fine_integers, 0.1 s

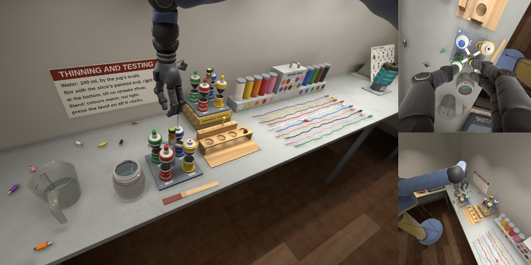R 791 -326 291, 1 -1 -100, -100 1 -1, 23, tips 0 -23 176, 15 23 178, -15 22 178. Base. Camera 280 45 695, 53 -57 -63, -69 -72 7
79105,-32580,29119,22103,-22287,159,2343,0,-2341,17645,1517,2294,17815,-1517,2212,17771,0,0,0

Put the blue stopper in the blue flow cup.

79106,-32601,29094,22109,-22286,127,2355,0,-2328,17636,1517,2290,17886,-1517,2170,17775,-4,1,0
